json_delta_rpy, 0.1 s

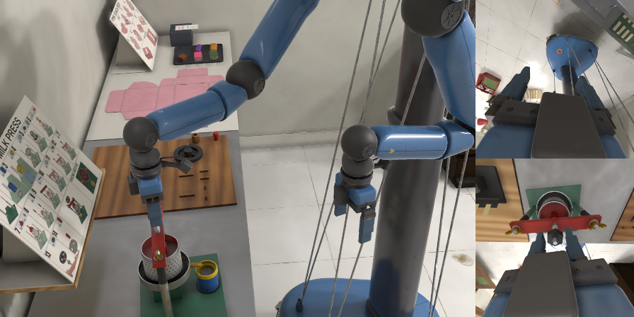R 633 11 270, 0 0 -100, -14 -99 0, 42. L 220 215 245, 0 0 -100, 0 -100 0, 94. Base. Camera 801 1038 1115, -29 -77 -57, -92 38 -5

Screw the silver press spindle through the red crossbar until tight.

{"right": {"position": {"x": 0.7, "y": 0.3, "z": -0.5}, "rotation": {"roll": 0.1, "pitch": 0.0, "yaw": 10.8}}}
